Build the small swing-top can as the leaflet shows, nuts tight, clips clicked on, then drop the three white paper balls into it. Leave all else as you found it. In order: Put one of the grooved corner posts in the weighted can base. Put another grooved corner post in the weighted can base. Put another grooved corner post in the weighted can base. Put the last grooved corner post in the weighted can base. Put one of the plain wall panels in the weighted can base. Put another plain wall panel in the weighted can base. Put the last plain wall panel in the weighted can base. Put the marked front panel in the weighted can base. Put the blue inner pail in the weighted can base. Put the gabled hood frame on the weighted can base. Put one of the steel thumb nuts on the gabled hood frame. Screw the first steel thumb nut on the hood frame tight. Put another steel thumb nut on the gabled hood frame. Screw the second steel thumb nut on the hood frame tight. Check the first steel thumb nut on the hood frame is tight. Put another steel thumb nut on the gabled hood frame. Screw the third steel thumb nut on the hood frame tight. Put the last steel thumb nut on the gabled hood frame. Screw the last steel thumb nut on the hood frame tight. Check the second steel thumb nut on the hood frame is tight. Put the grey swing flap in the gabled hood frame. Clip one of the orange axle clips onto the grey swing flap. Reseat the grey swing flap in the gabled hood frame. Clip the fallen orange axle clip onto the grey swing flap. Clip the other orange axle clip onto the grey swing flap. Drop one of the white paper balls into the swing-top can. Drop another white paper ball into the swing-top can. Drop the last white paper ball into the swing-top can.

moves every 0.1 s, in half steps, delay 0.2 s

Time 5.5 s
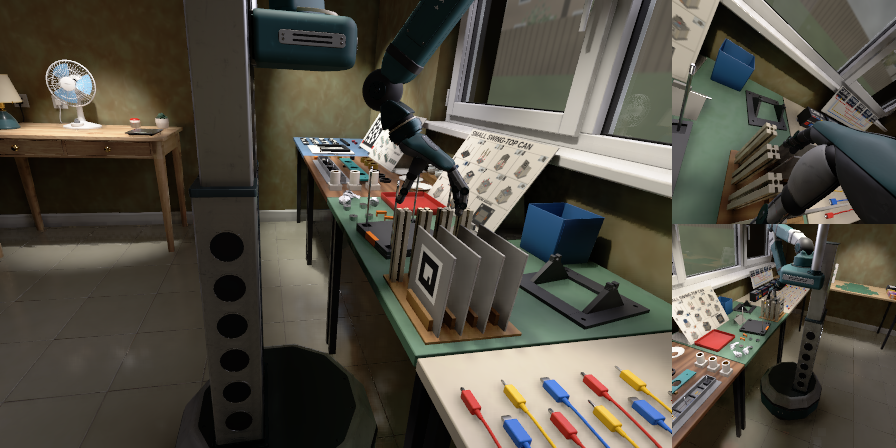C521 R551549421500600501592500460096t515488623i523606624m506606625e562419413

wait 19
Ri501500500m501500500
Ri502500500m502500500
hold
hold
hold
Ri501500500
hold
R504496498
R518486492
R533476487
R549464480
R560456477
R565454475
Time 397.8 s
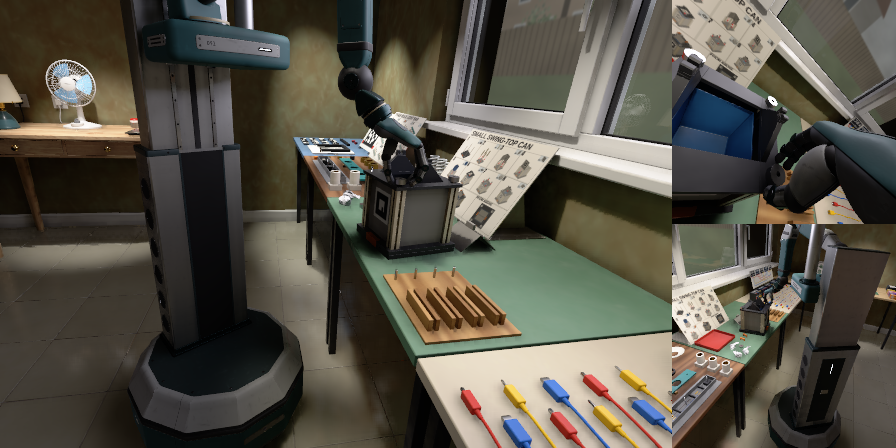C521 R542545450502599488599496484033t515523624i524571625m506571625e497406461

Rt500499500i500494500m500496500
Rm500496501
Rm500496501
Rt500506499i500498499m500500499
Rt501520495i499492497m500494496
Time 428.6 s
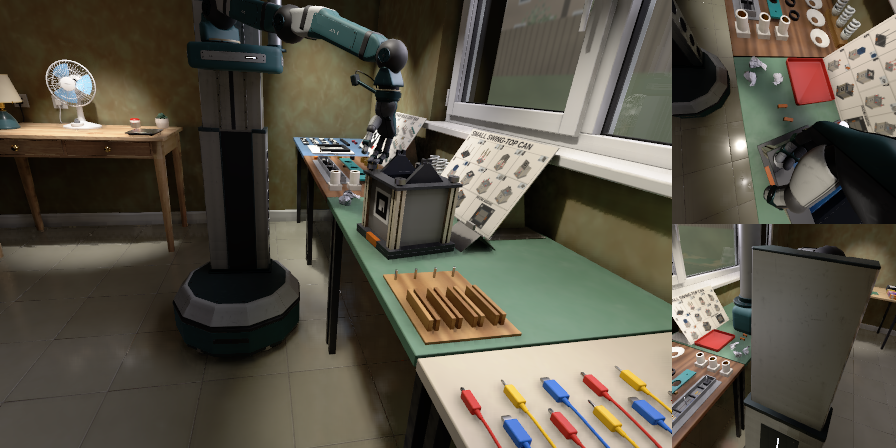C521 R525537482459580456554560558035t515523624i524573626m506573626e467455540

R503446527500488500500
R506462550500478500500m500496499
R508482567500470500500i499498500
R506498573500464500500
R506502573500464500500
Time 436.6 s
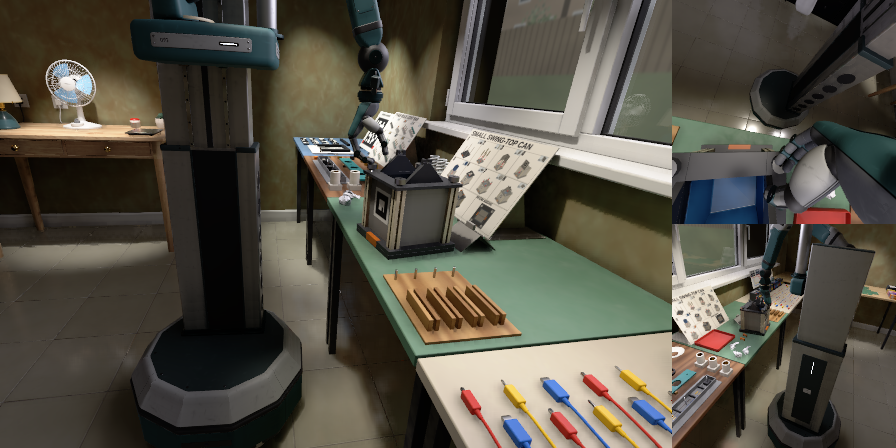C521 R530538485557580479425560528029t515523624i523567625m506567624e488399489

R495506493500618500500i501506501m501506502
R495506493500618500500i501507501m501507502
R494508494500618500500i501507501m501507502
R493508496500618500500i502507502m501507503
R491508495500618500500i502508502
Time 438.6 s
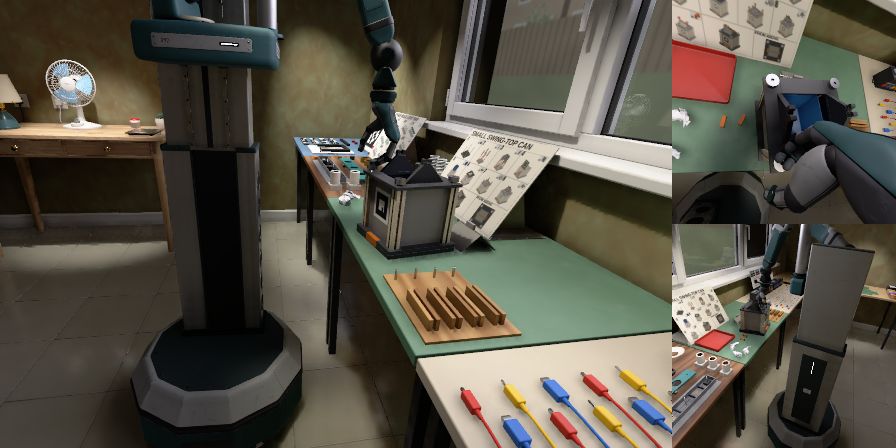C521 R526538488452581534567559455031t515523624i524570625m506570625e489400481

R494512503502620504500
R494512503501620503500i501509501
R496514502501618505500
R496514502501618505500
R496512502501618503500
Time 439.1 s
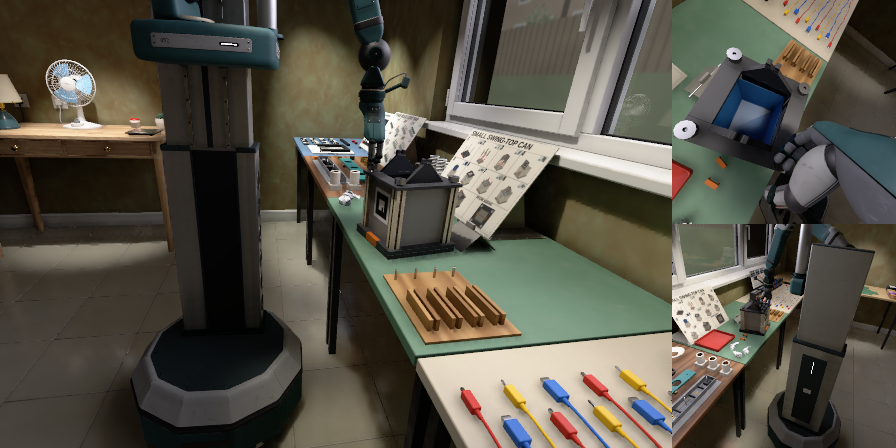C521 R529538489510580560491560421031t515523624i524570626m506570626e487398482

R496512502501618503500i500510501m500509502
R497510501501612503500m500510502
R496502502501570503500i500511501
R496492502499518502500
R496492502500456500500
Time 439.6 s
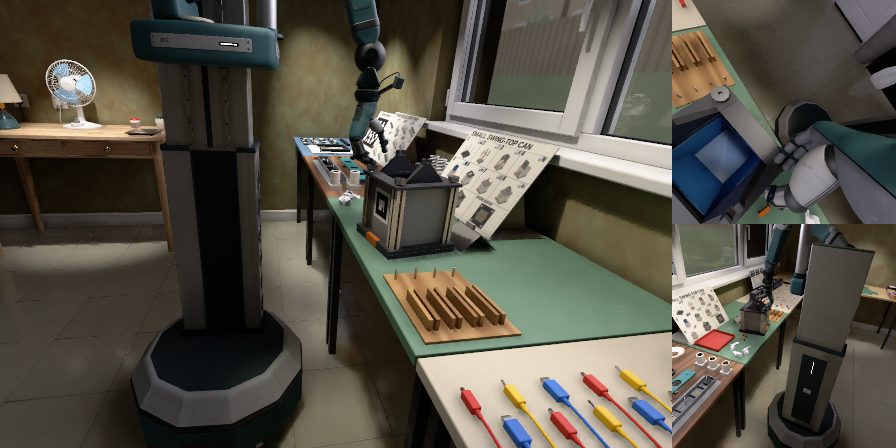C521 R531538487555579526429561465031t515523624i524569625m506569625e487397486

R496498502500408500500i501505500m500504501
R495500501500386500500i501502500m500501500
R496502502500382500500i501500500m500499500
R496502502500382500500i500499500m500498500
R495500501500382500500i500498499m500497499
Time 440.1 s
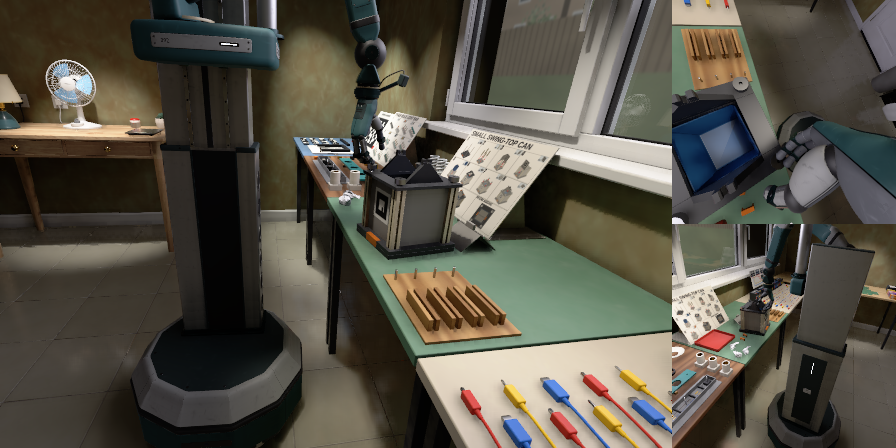C521 R530536488541580544446560442039t515523624i524577626m506577627e486396485

R495500501500382500500i500497499m500496498
R496500500500382500500i500496499m500495498
R495500497500384500500i500496500
R495500497500384500500
R496500495501384498500
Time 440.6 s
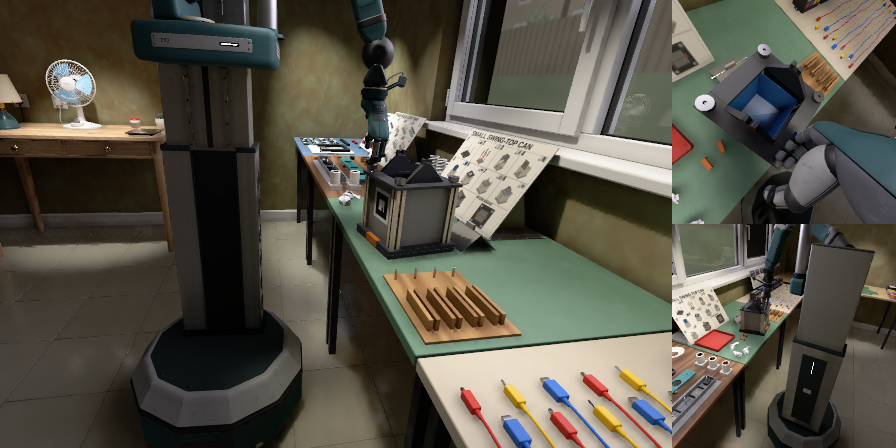C521 R526536489478580556528560425035t515523624i524574625m506572625e487398481

R496500495500390500500
R498500496500432500500
R498500499500476500500
hold
hold
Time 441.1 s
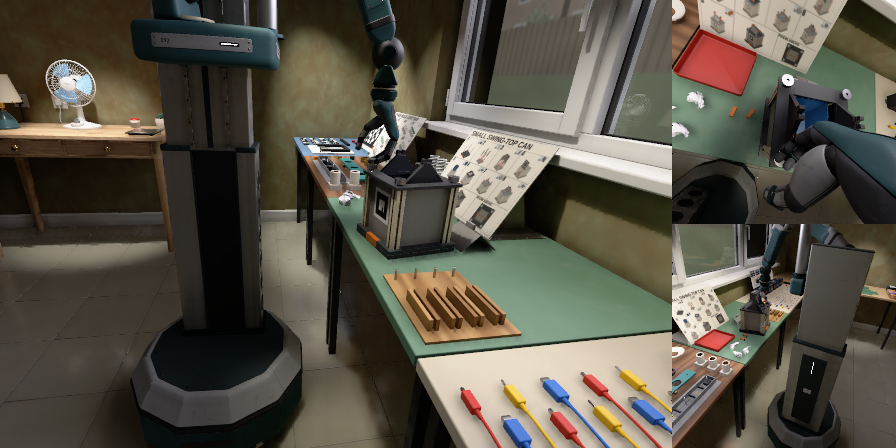C521 R524537487442580515577560480032t515523624i524571625m506570625e488400482

R501500498500452500500
R500500496500402500500
R500500496500386500500
R500500496500384500500
R502500497500384500500
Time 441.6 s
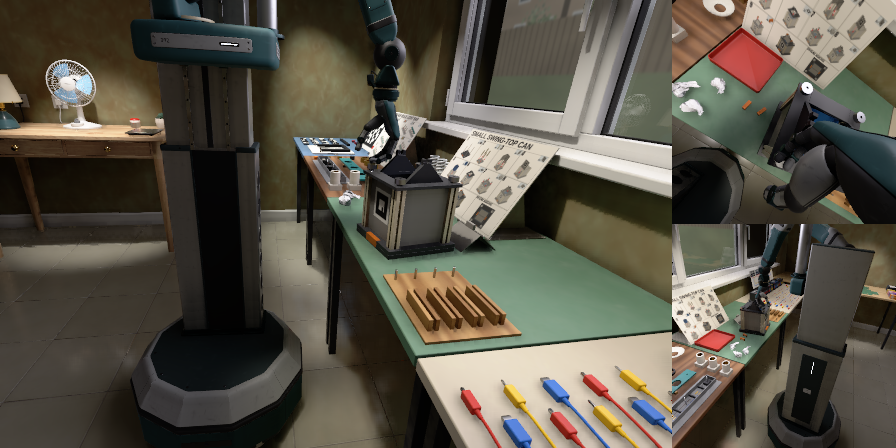C521 R524536486440580499580560501032t515523624i524571625m506570625e489400483

R504500498500384500500
R504500498500382500500
R504500498500382500500
R505500499500382500500
R504498500500384500500
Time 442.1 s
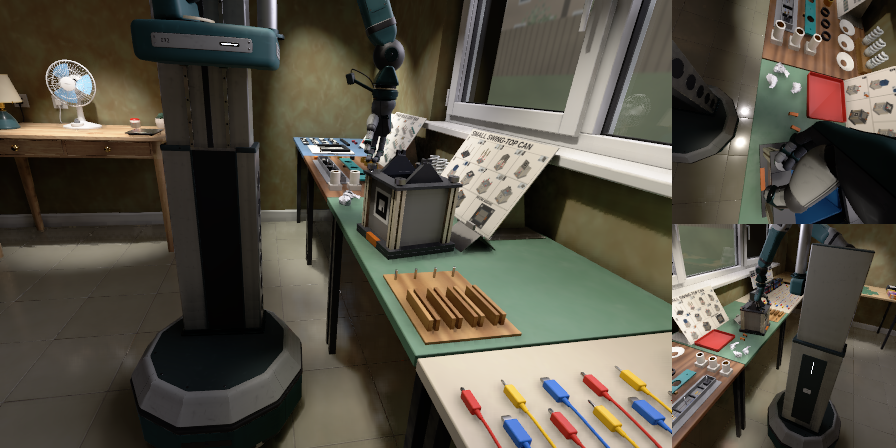C521 R526537482480580443527560575032t515523624i524571625m506570625e489400487

R503498502500384500500
R503502502500384500500
R503504502500382500500
R502508504500390500500
R501512503500432500500
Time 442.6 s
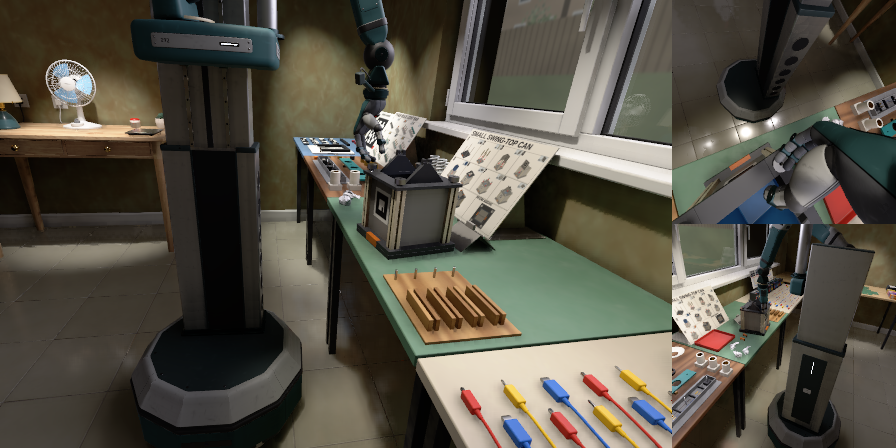C521 R530537483542580456445560558032t515523624i524571625m506570625e487398489

R500512500500484500500
R501510498500546500500
R502508497500594500500i500503501m501503501
R500508496500616500500i500504501m501504502
R499508495500620500500i500505501
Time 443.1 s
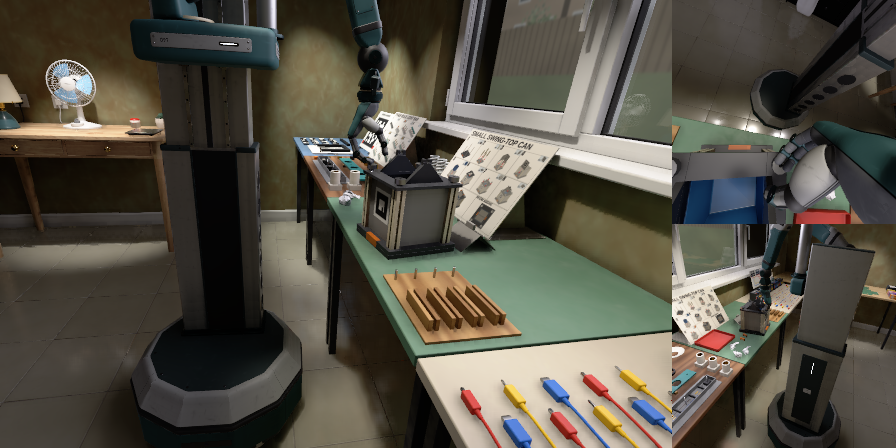C521 R530538484557580480425560527029t515523624i524567625m506568624e488399489

R497508494500620500500m501505503
R497508494500620500500i501506501
R494508494500620500500i501506502m500506503
R493510496500620500500i502506502m500506503
R490510497500620500500i502506502m500507503
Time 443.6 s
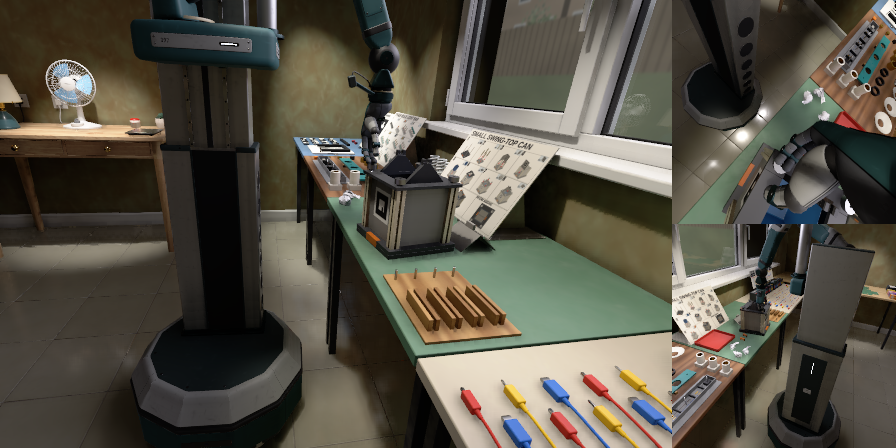C521 R528538483510580441487560579029t515523624i523568625m507568624e489401489

R490510497500620500500i502507501
R490512497501620503500
R489512498501620503500i502507501
R491512499501620503500i501507501m500507502
R490512501501620503500
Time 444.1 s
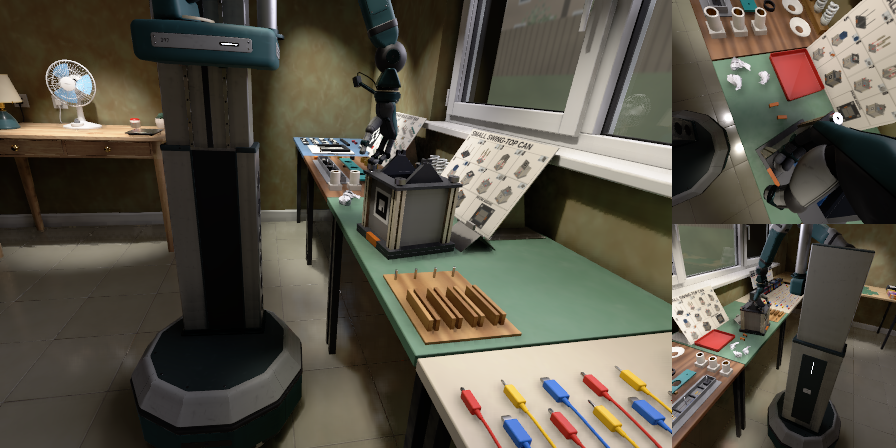C521 R525538484449580470570559540031t515523624i524569625m507569625e490402485

R492512502501620503500m499507502
R492512502501620503500
R494512503502620504500
R494512503501620505500i500507501
R495512501501620505500
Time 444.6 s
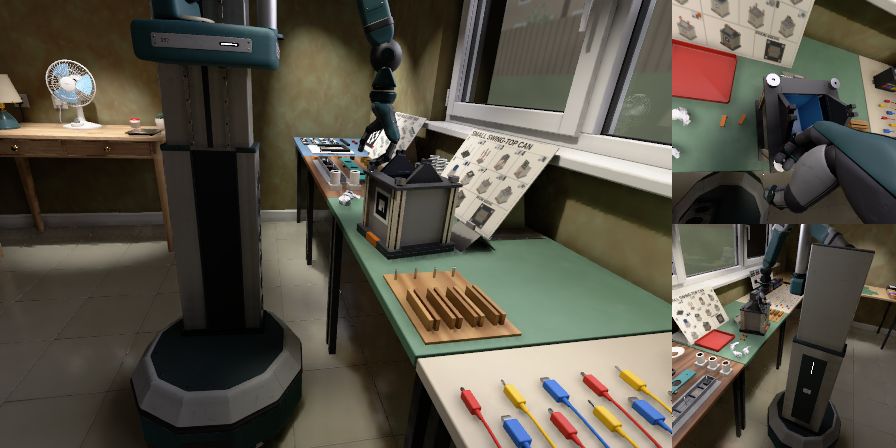C521 R525538488451581533568559456031t515523624i524570625m507570625e489400481

R495512501501620503500m499508502
R495512501501622503500i500508501
R496512502502622504500
R497512501501620505500
R497512501501620505500m500509502
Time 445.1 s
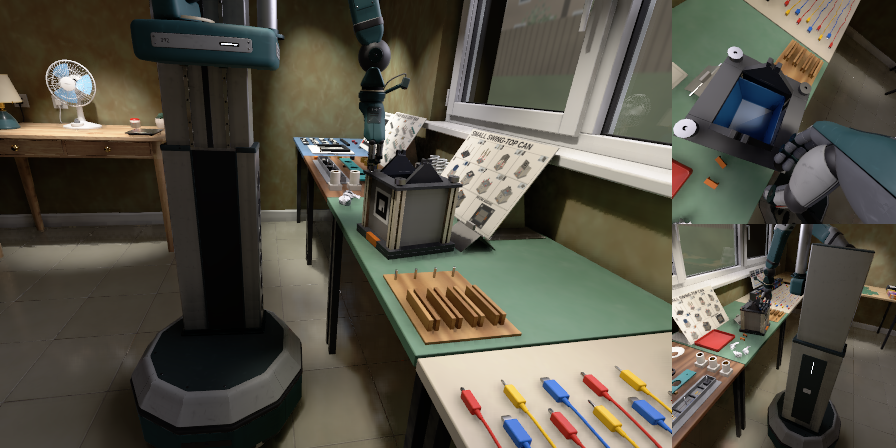C521 R529538489509580560491560421031t515523624i524569625m506569625e487398482

R496512500501620503500
R496510500501612503500i500509501m500510502
R496500502501570503500
R496490502500518500500i501510501
R496492502500458500500m500508502
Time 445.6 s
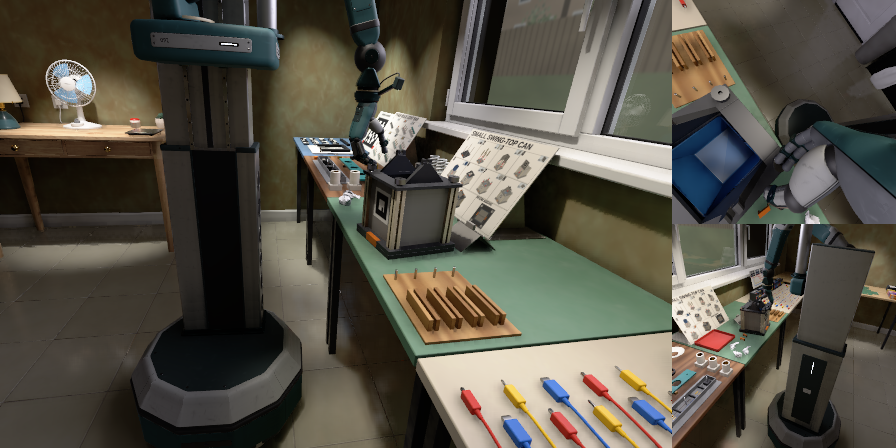C521 R531538486557580521426561472030t515523624i523569625m506569625e487398486

R496498502500410500500
R496500502500388500500i500501500m500501500
R496502502500384500500i500499500m500499500
R496502502500382500500i500497500m500497499
R496500502500382500500i500496500m500496499
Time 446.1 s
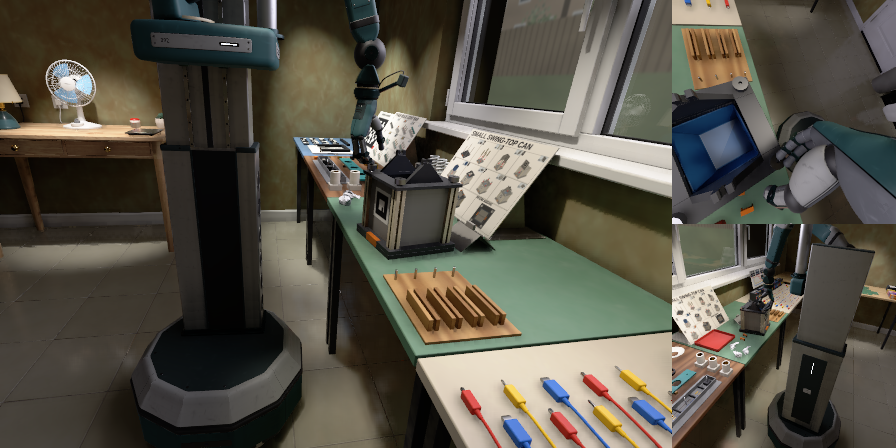C521 R529536488541580544446560441039t515523624i524577626m506578627e486396485

R496500500500382500500i500495500m500495499
R494500499500384500500m500496499
R495500497500384500500i500497499
R497500498500382500500
R498500496501382498500m500499500
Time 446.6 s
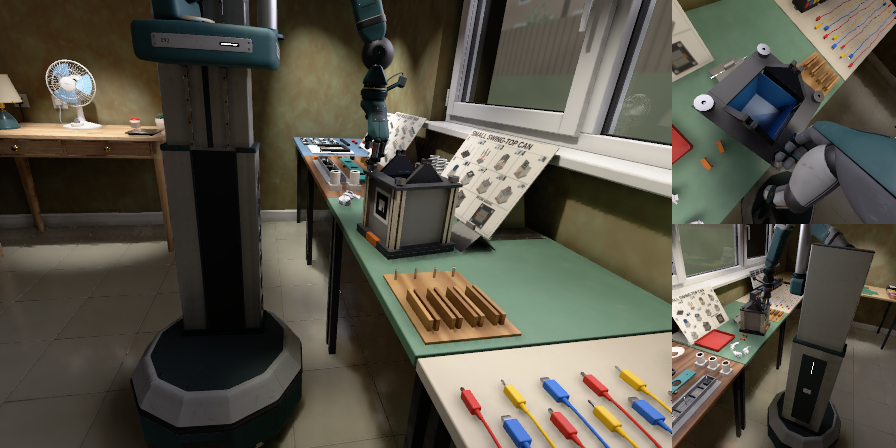C521 R526537489478580556528560425034t515523624i524572626m506572626e487398481

R496500495500392500500
R498500496500432500500
hold
hold
hold
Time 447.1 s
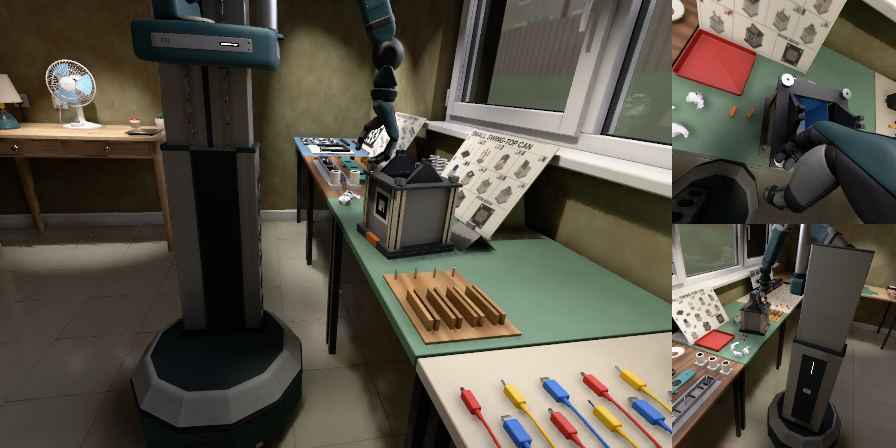C521 R524537487442580517576560477032t515523624i524570625m506571625e489400482

R500500500500452500500
R499500497500402500500
R500500496500384500500
R500500496500384500500
R502500497500384500500
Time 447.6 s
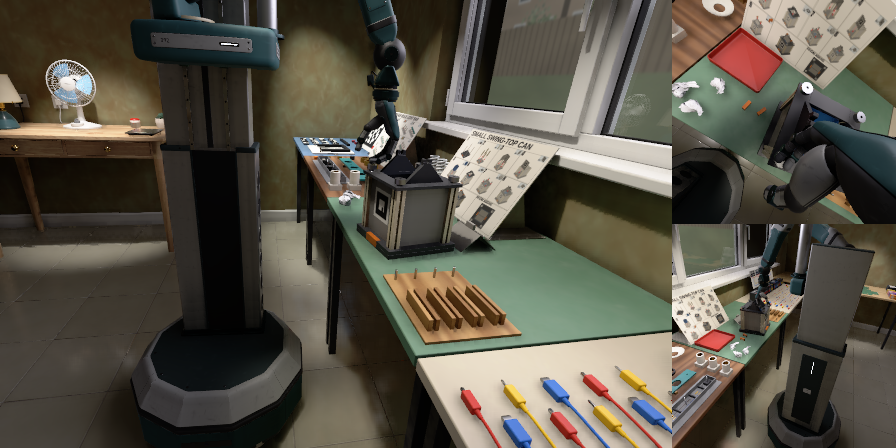C521 R524537485440580493579560510032t515523624i524570625m506570625e489401483

R502500497500382500500
R504500498500382500500
R504498498500384500500
R505498499500384500500
R504500500500382500500
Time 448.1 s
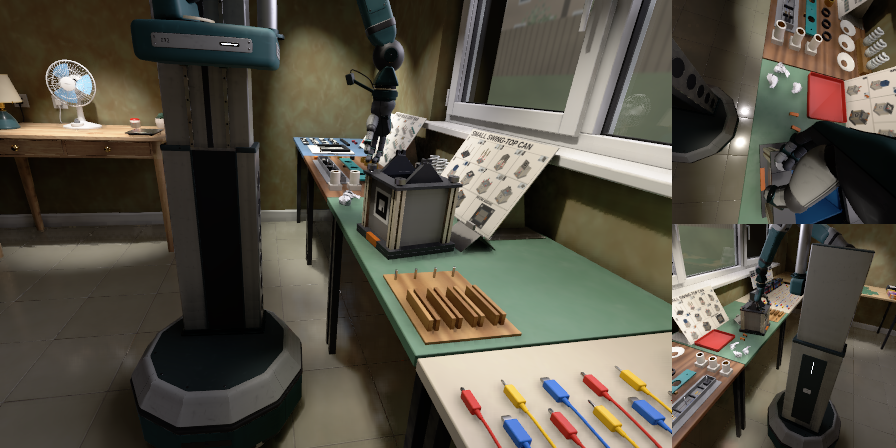C521 R526537483474580446535560572032t515523624i524570625m506570625e489401487

R504500500500384500500
R503500502500384500500
R502504504500384500500
R502508504500390500500
R501512503500432500500
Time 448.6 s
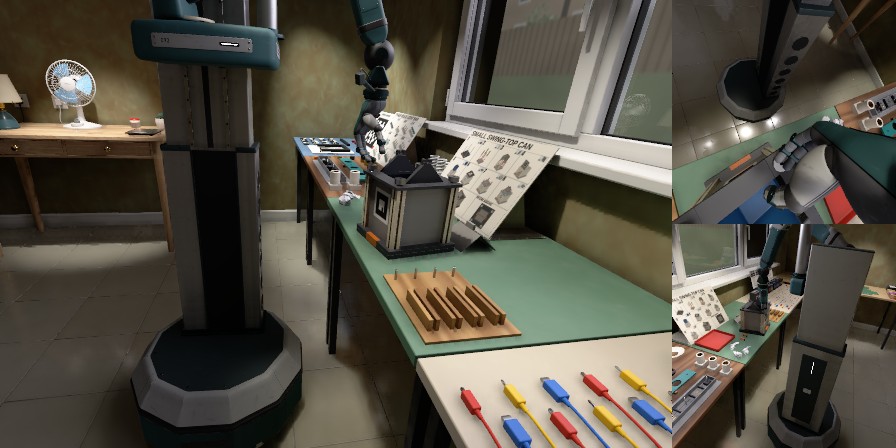C521 R530537483542580456445560558032t515523624i524570625m506570625e487398489

R502514501500484500500
R501510498500546500500i500501501
R502508497500594500500
R500508496500614500500i500504502m501504502
R499508495500620500500m501505502
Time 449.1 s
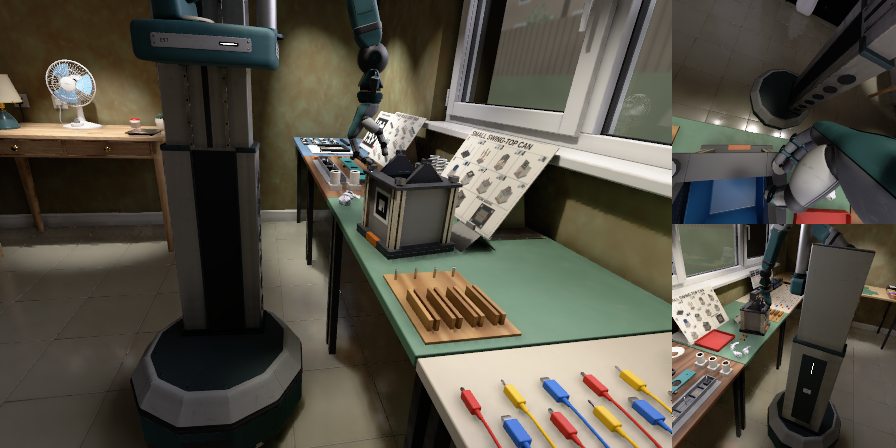C521 R530538485557580480425560527029t515523624i524568624m506567624e488399489

R499508495500620500500i501506501m501506502
R497508494500620500500i501507501
R494508494500620500500m500506502
R492510493500620500500i502507501m500506503
R491510495500620500500
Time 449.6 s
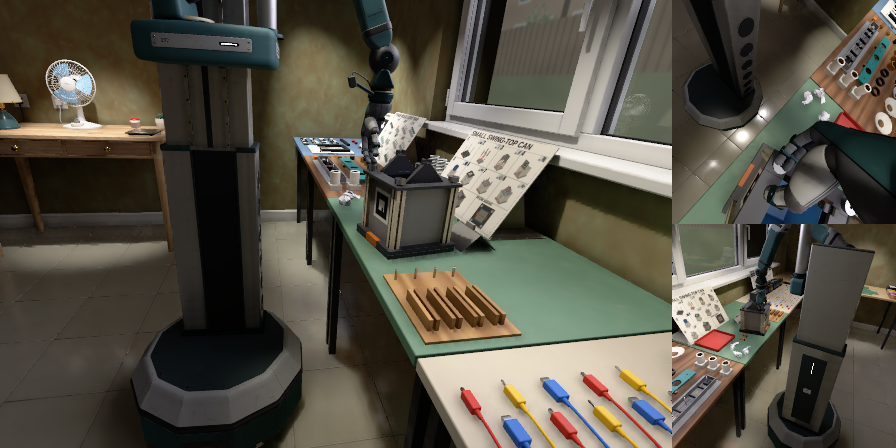C521 R528538483503580440495560580030t515523624i523568625m507568624e489401489

R492510498500620500500i502507501m500506503
R491512499502620501500
R491512499501620503500
R491512499501620503500
R490512501501620503500i501507501m499507502
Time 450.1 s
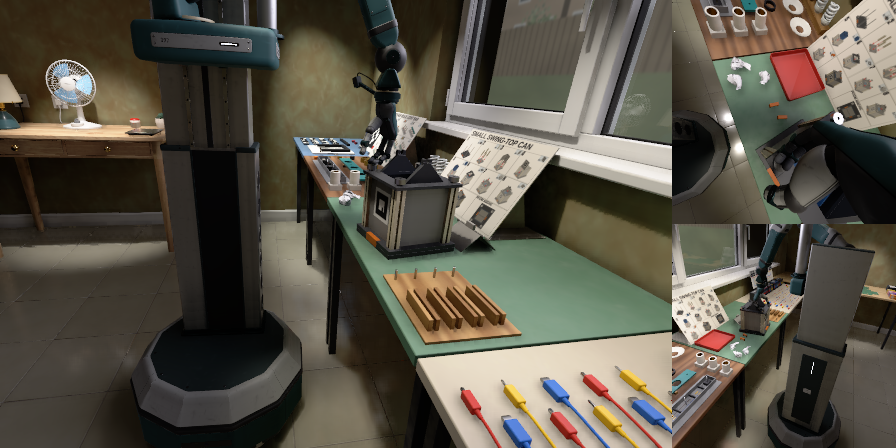C521 R525538485449581470570559540031t515523624i524569625m507569625e490402485

R492512502501620503500i501507501
R492512502501620503500
R492512502502620504500
R494512503501620505500
R495512501501620505500
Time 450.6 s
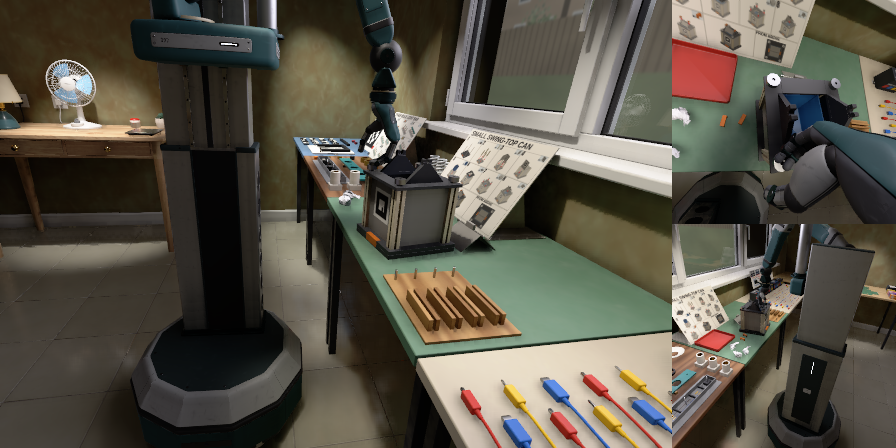C521 R525538488451581533568559456031t515523624i524570625m506570625e489400481

R496512502501622503500i500507501
R496512502501622503500m499508502
R496512502502620504500i500508501
R496512502501620505500
R497510501502620504500m500509503
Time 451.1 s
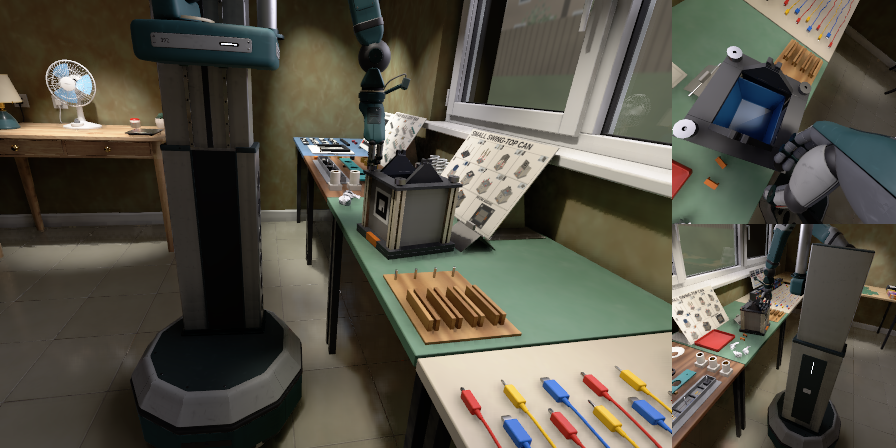C521 R529538489509580560491560421031t515523624i524569625m506569625e487398482

R496510500501620503500i500509502
R496510500501612503500m500510503
R497500501501570503500
R496492502499518502500i500510501
R496494502500458500500
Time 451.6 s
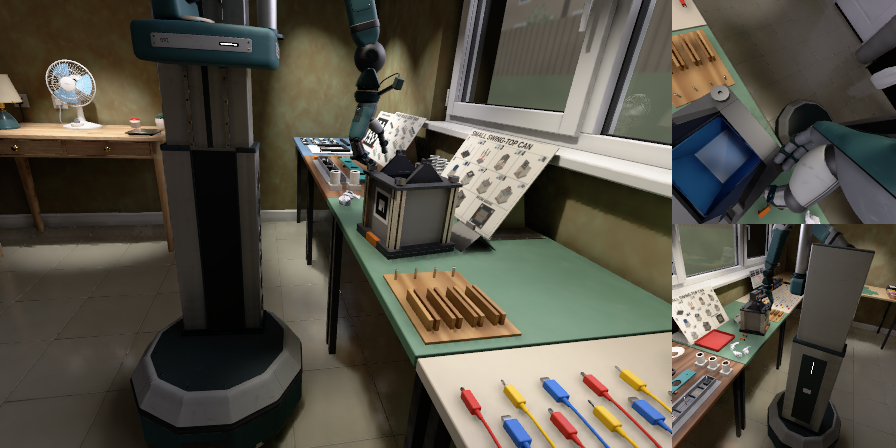C521 R531538486557579521426561472031t515523624i524569625m506569625e487398486

R496498502500410500500
R496500502500388500500i500502500m500502500
R496502502500384500500i501500500m501500500
R496502502500382500500i501498500m501498499
R495502501500382500500i501497500m501497499
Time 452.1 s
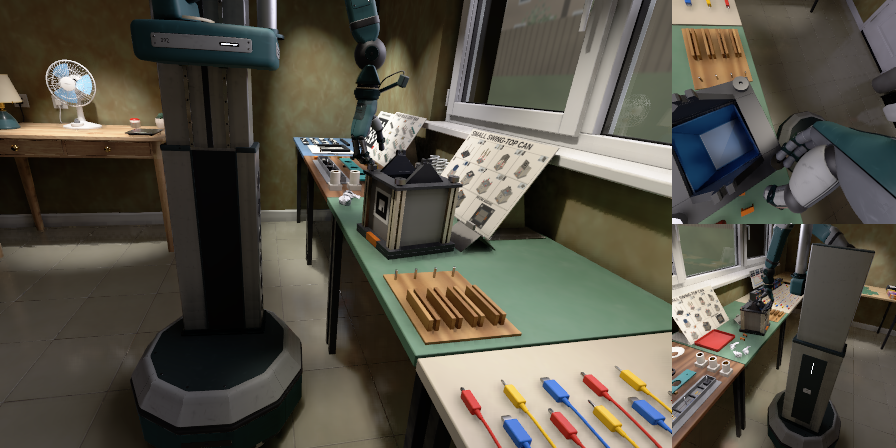C521 R530537488541580544446560441038t515523624i523577626m506577627e486396485

R495500501500382500500i500496500m500496499
R496500500500384500500i500496499m500496499
R497500498500384500500i500496499m499496499
R495500497500382500500
R496500495501382498500
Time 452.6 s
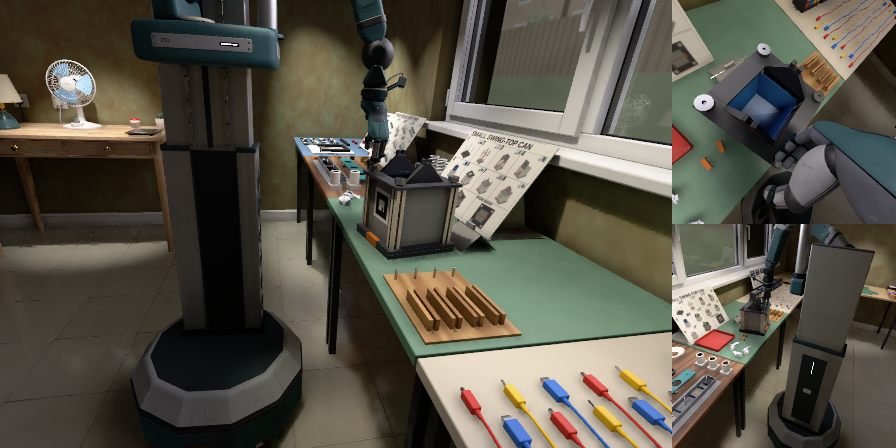C521 R526537489485580558520560423035t515523624i524573626m507573626e487398481

R496500495500392500500
R497500498500432500500
hold
hold
hold
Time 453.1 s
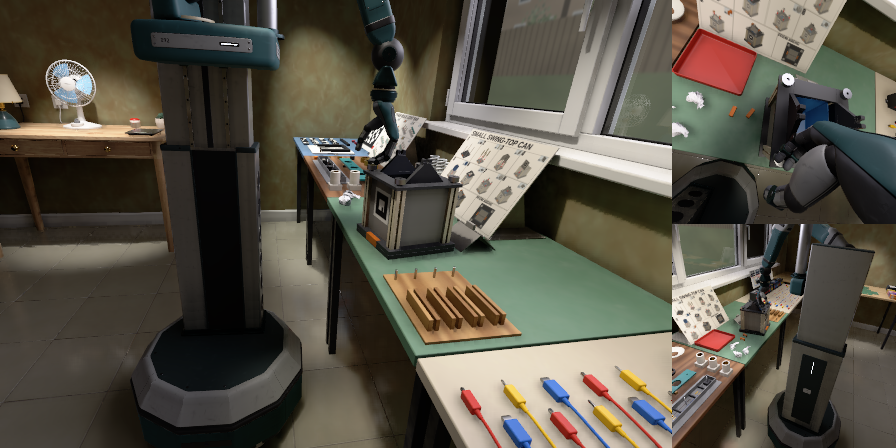C521 R524537487442580515577560480032t515523624i524570625m506570625e489400482

R501498498500450500500
R500500496500402500500
R500500496500386500500
R500500496500384500500
R502500497500382500500
